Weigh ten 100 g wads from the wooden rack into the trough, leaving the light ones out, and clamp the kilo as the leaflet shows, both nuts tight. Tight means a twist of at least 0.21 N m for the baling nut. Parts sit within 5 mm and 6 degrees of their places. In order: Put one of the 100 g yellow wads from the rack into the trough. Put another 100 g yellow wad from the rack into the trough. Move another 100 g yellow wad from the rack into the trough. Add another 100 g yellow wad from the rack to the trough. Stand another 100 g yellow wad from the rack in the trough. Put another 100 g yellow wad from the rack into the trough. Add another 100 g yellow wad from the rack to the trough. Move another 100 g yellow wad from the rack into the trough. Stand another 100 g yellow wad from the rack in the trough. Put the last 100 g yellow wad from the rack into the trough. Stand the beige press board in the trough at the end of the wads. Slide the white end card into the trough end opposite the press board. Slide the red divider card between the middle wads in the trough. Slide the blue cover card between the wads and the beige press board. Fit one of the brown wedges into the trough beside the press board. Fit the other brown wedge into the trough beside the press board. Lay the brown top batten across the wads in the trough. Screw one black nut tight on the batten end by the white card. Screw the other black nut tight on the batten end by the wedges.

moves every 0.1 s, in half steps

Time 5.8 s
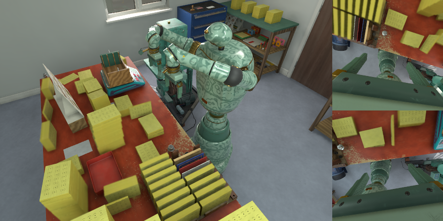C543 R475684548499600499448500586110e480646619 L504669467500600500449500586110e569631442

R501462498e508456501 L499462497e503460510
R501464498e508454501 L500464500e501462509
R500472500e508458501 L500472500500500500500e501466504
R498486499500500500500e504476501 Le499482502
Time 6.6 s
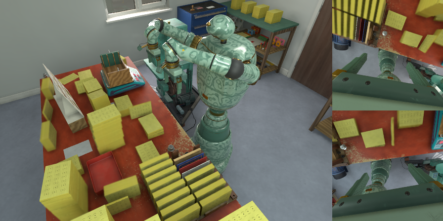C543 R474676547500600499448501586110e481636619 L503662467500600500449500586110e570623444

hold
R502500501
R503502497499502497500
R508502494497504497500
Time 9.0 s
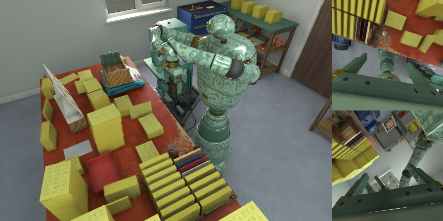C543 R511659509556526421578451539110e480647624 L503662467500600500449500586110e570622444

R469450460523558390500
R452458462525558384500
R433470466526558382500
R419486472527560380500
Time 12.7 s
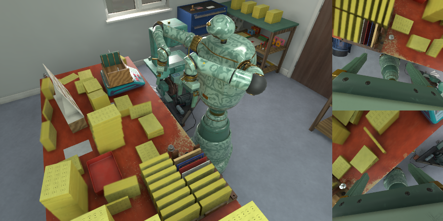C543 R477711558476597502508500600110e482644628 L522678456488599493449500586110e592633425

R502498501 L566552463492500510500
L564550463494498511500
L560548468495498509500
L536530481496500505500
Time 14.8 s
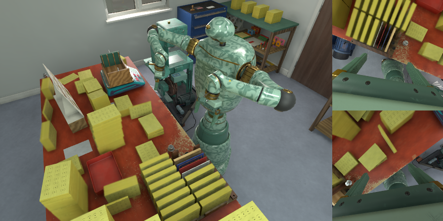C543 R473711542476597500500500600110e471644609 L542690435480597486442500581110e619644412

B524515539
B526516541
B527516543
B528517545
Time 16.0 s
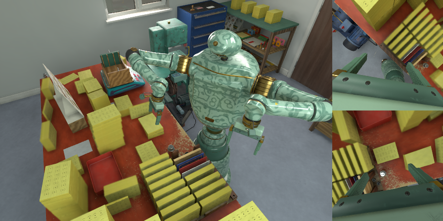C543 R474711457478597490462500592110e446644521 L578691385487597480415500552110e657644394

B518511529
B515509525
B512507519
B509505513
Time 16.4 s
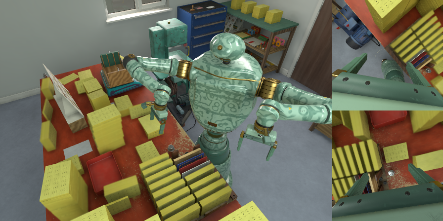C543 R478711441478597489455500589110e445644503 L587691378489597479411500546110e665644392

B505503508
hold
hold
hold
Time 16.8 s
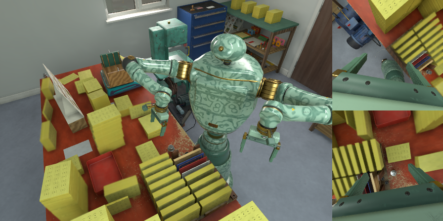C543 R479711438478597488454500589110e445644500 L589691376489597479410500544110e667644392

hold
hold
hold
hold
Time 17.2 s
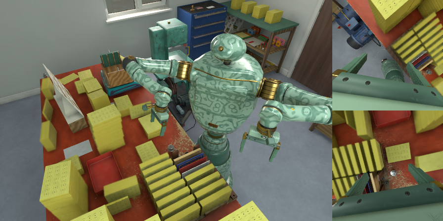C543 R478711438478597488454500589110e445644500 L589691377489597478410500545110e667644392

R496534482502500494460
R493570459506502487460
R492584451507502486460
R491584452507502486469
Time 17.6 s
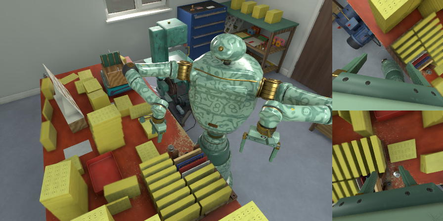C543 R477725430487599493455500589046e445650493 L589691376489597478410500545110e667644392

R490584454507502486500
R491584452505502487500
R491582452505502487500
R492576455505502487500
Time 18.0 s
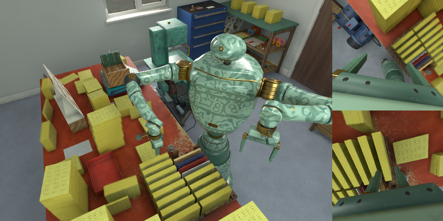C543 R475743420497600499456499590039e447661483 L589691377489597478410500545110e667644392

R495548473
R499518491499500497500
hold
hold
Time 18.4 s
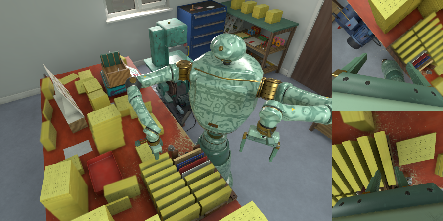C543 R475747418499600499456500590039e448665480 L589690377489597478410500545110e667644392

R502536501
R504572501
R503574503
R501552503
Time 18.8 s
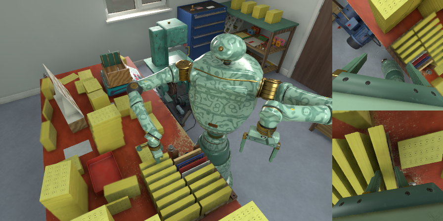C543 R475759418499600500456500590039e450671478 L589691377489597479410500545110e667644392

R501526503
R499508502
hold
R500500500500500500483
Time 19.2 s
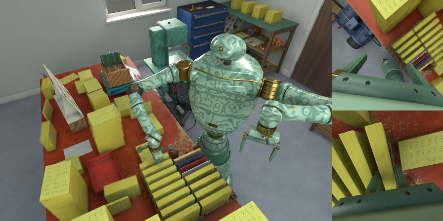C543 R475762418499600499456500590039e450673478 L589690377489597478410500545110e667644392

hold
hold
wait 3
R502496501
R502472501
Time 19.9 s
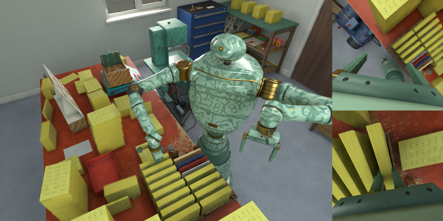C543 R475762418499600499456500590024e450673477 L589691377489597478410500545110e667644392

R499446502
R499426502
R500416500
R500404500
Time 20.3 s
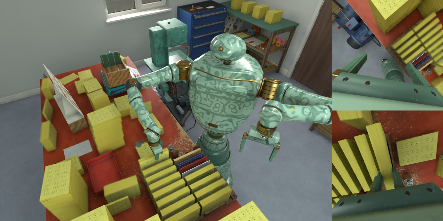C543 R475750418499600499456501590024e448666480 L589691377489597478410500545110e667644392

R500394500
R501390503
R502392507e501438515 Le500500500
R504398520
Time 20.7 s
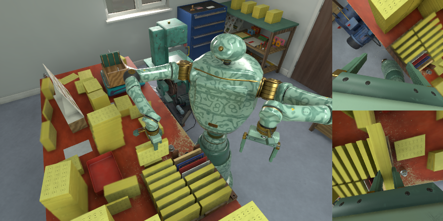C543 R475725419499600499456501590024e447653484 L589691377489597479410500545110e667644392

R507404536499498502500
R509410548499498504500
R510412552500498506500
R509414554500498506500
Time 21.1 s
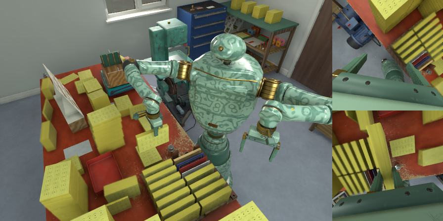C543 R477705428497600497455501589024e447643494 L589691377489597479410500545110e667644392

R511414555499498504500
R511414555499498504500
R508420551501498504500
R506450532
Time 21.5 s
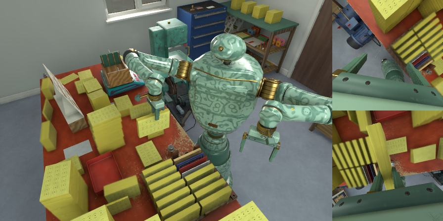C543 R479687439493600496454501589024e447635505 L589690377489597479410500545110e667644392

R502482511
R500496500
hold
hold
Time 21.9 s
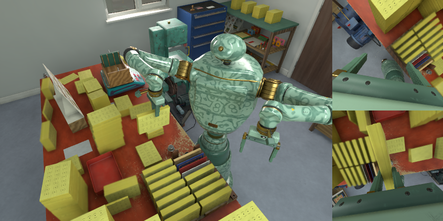C543 R479685440493600496453500588024e448634506 L589691376489597479410500545110e667644392

B499498498
B498493495
B496488492
B493483489
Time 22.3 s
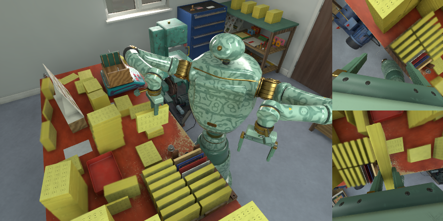C543 R477685444493600497455500589024e446634510 L585691378489597479411500546110e663644393

B491478486
B490473482
B489469479
B487466477
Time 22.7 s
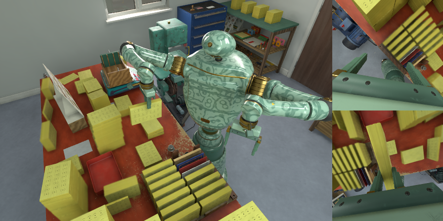C543 R466685458493600497459500591024e439634526 L571691387488597479414500550110e650644397

B485462475
B484459473
B483457471
B483455469
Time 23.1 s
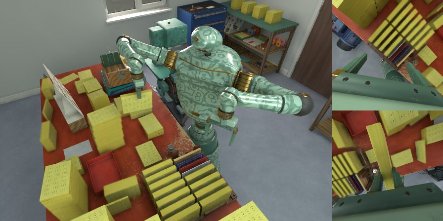C543 R451685482493600497467500594024e430634551 L550691403486597480418500557110e630644406

B482454469
B481453468
B481452468
B482452468
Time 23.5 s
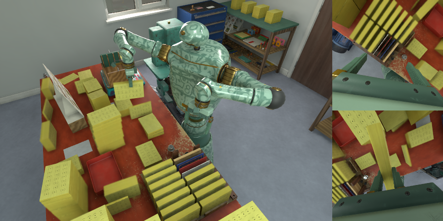C543 R436685511493600498476500597024e421634582 L527691422484597482424500565110e606644418

B482454469
B482455470
B483457471
B484459472
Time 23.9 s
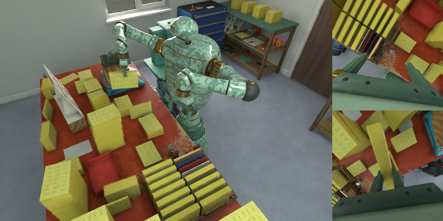C543 R424685540493600499485500599024e416634612 L507691443483597483430500571110e585644432

B485462474
B487465477
B488469480
B490473482
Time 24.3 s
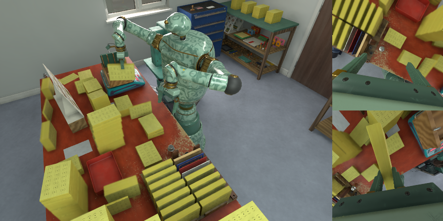C543 R417685563493600499492500600024e414634635 L492690461482597484435500576110e570644444

B492478485
B493483488
B495487492
B498492495
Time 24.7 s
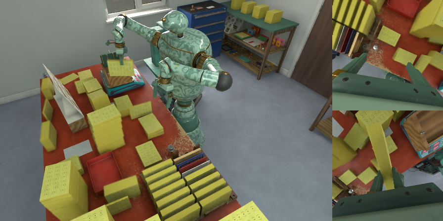C543 R414685575492600499496500600024e413634648 L485690471481597485438500579110e562644451

hold
hold
hold
hold
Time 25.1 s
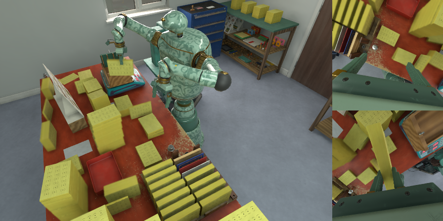C543 R413685576492600500496500600024e413634649 L485691471481597485438500579110e562644451

hold
hold
hold
hold
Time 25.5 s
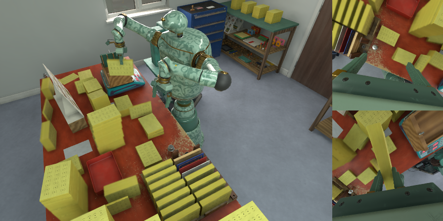C543 R413685576492600500496500600024e413634649 L485691471481597485438500579110e562644451

hold
R489506532499486502500
R479514560498472506500
R475516574498468506500
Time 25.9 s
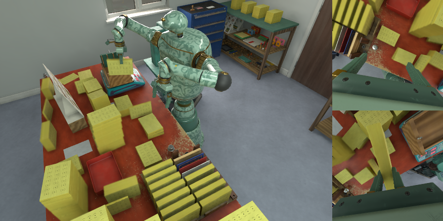C543 R411686582491600498486501599024e415639656 L485691471481597485438500579110e562644451

R474514576500468506500
R475516572500466506500
R477514566500468506500
R487508544501480504500
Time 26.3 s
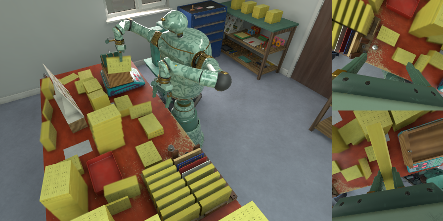C543 R406690596488599495465500594024e421652671 L485691471481597485438500579110e562644451

hold
hold
hold
hold
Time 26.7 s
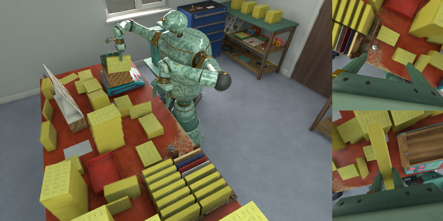C543 R405690600487599495460499592024e422653673 L485691471481597485438500579110e562644451

hold
R499498502
hold
hold
hold
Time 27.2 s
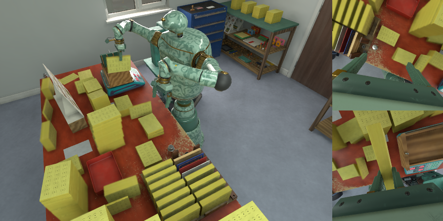C543 R405690600487599495460499592024e422653673 L485691471481597485438500579110e562644451

R483498543
R464498585
R456500603
R456502603
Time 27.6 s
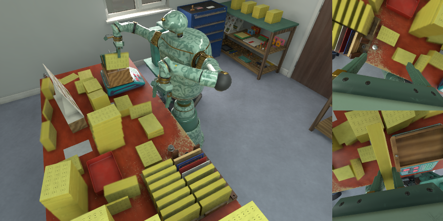C543 R399690615487599494460500592024e429662681 L485690471481597485439500579110e562644451

R459506594
R464514581
R475538553
R490562524
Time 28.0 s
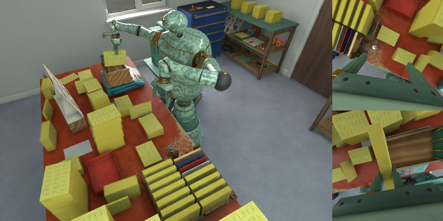C543 R391694631487599494460500592024e437671687 L485690471481597485438500579110e562644451

R497574508
R497576501499500502500e521536507
R498578499e520538505
R501576498e516534501
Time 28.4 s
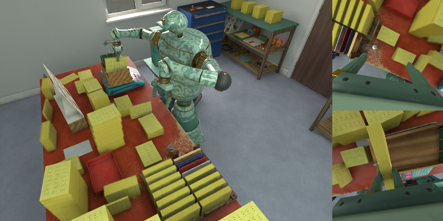C543 R390711632487599494460500592024e442678689 L485691471481597485438500579110e562644451

R503568499e516520503
R504556499e515512505
R515536505e522510510
R520516509501500498500
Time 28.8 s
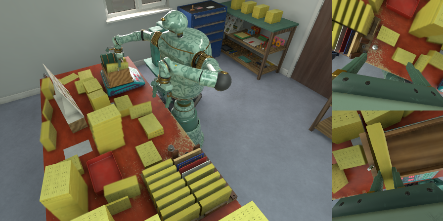C543 R391723632486599495460500592024e445682690 L484691471481597485438500579110e562644451

R507506505504500489500
R491508497509500480500e454446486
R486518493510500478500e448444480
R489524494506500483500e462460482
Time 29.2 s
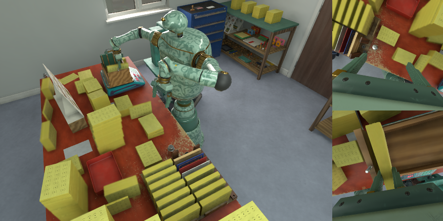C543 R391726632498600499460500592024e439674688 L484691471481597485438500579110e562644451

R493526495493500485500e484480492
R497526497482500485500e496492499
R499524497484500490500
R501520498
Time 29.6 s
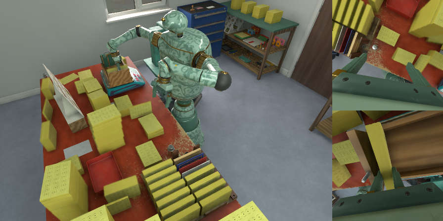C543 R390732631508599491461511591024e437671687 L485690471481597485438500579110e562644451

R501510498
R500502500499500502508
hold
R502494501
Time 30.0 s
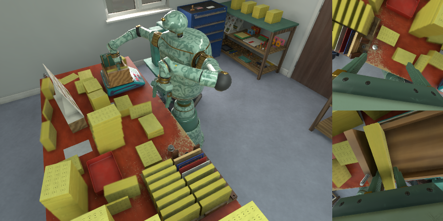C543 R389734631508599490460512591032e437671687 L485691471481597485438500579110e562644451

R499468502
R499440502502500501500
R508426482509500505500
R519426458513500511500
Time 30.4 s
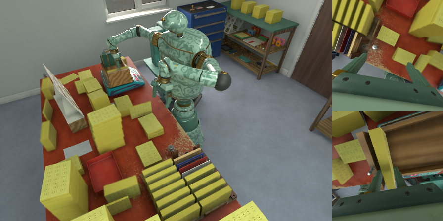C543 R390725631507599491461511591032e437670687 L485690471481597485438500579110e562644451

R527438435512506515500
R534456421507512515500
R539476412504516514500
R541490406500520513500
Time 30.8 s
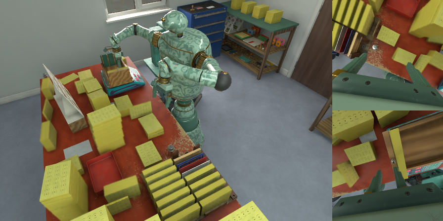C543 R397713614494600499467499594032e428664680 L485691471481597485438500579110e562644451

R540494404496522511500
R542494402495522513500e447456433
R542494404495522513500e445446420
R542494404495522513500
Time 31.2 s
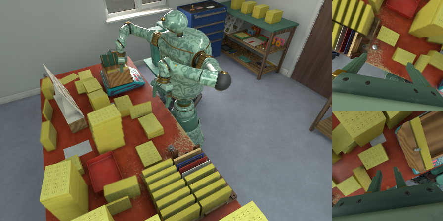C543 R405712593484599499484498599032e416655666 L485690471481597485438500579110e562644451

R542496404495520513500
R538494409494518513500
R526496443495512507500
hold
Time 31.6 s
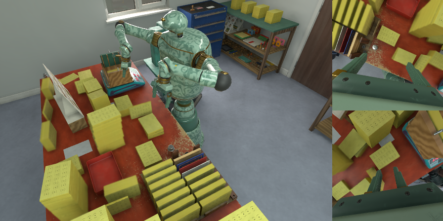C543 R412711575475597500497499600032e408645645 L485691471481597485438500579110e562644451

hold
hold
hold
B502503504
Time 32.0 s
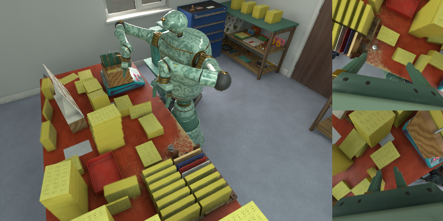C543 R412711575476597499497500600032e408645645 L485690471481597485438500579110e562644451

B505507512
B509513521
B512518529
B515523536
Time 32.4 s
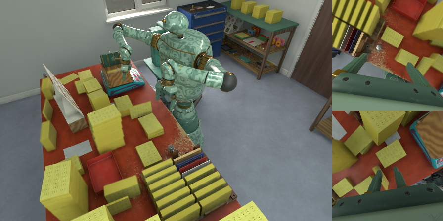C543 R413711563476597497491500600032e405646632 L491690463482597484434500575110e570644447

B518527544
B521531550
B523535555
B525539560
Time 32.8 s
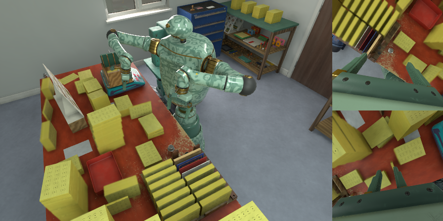C543 R419711530476597494476500597032e401646597 L511690443484597482424500565110e591644439

B526540563
B526541565
B526542566
B526542565
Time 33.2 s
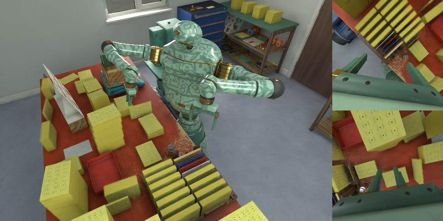C543 R434711489478597490458500591032e403645552 L541691421488597479413500549110e620644433

R502498501 B526541564
B525539561
B524537557
B522534552
